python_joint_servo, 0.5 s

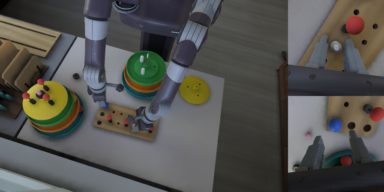R joints 2 47 12 86 0 35 73, 512 -209 109, -1 0 -100, 97 25 -1, 48. L joints -16 71 7 60 39 33 94, 592 -44 44, 13 -40 -91, -94 -33 1, 32. Torso joints 713. Base. Camera 837 -24 887, -44 0 -90, -16 98 8
right.servo_j([0.043, 0.819, 0.210, 1.508, -0.002, 0.613, 1.273])
right.gripper.move(0.048)
left.servo_j([-0.280, 1.239, 0.127, 1.045, 0.684, 0.580, 1.636])
left.gripper.move(0.032)
torso.move(0.713)
base.move(0.000, 0.000, 0.000)

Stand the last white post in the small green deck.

left.servo_j([-0.280, 1.244, 0.126, 1.040, 0.682, 0.580, 1.637])
left.gripper.move(0.003)
